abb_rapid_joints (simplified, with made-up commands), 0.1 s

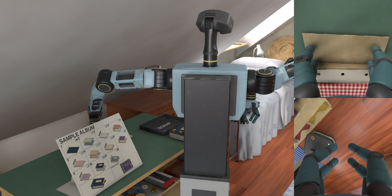R joints 101 44 -124 101 -87 62 -62, 469 -212 142, 0 0 -100, 42 -91 0, 20, tips 19 -18 131, 19 18 131, -19 18 131, -19 -18 131. L joints 79 95 -132 71 -70 44 33, 206 662 19, -7 3 -100, 43 90 0, 112, tips 19 66 131, 19 -66 131, -19 -66 131, -19 66 131. Torso joints 789. Base. Camera -1436 -80 850, 93 24 -29, 24 -97 -3
T_ROB_R: MoveAbsJ [101.1,44.3,-124.5,100.5,-86.6,62.3,-61.8], v10, fine, tool0;
T_ROB_R: g_MoveTo 20.2;
T_ROB_R: Set_thumb [18.6,-18.1,130.8];
T_ROB_R: Set_index [18.6,18.2,130.9];
T_ROB_R: Set_middle [-18.6,18.3,130.9];
T_ROB_R: Set_ring [-18.6,-18.3,130.9];
T_ROB_L: MoveAbsJ [78.7,95.0,-131.7,70.8,-70.4,43.6,32.8], v10, fine, tool0;
T_ROB_L: g_MoveTo 111.7;
T_ROB_L: Set_thumb [18.6,66.1,131.0];
T_ROB_L: Set_index [18.6,-66.4,131.1];
T_ROB_L: Set_middle [-18.6,-66.2,131.0];
T_ROB_L: Set_ring [-18.6,66.0,131.0];
Set_torso [788.7];
Set_base [0.0,0.0,0.0];

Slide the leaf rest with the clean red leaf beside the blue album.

T_ROB_R: Set_thumb [18.6,-18.4,130.3];
T_ROB_R: Set_index [18.6,18.4,130.5];
T_ROB_R: Set_middle [-18.6,18.4,130.5];
T_ROB_R: Set_ring [-18.6,-18.4,130.5];
T_ROB_L: MoveAbsJ [78.6,94.7,-131.9,70.7,-70.4,43.4,32.8], v40, fine, tool0;
T_ROB_L: Set_thumb [18.6,65.3,130.7];
T_ROB_L: Set_index [18.6,-66.0,130.6];
T_ROB_L: Set_middle [-18.6,-64.3,131.7];
T_ROB_L: Set_ring [-18.6,63.6,131.4];
Set_base [5.8,-2.7,0.0];
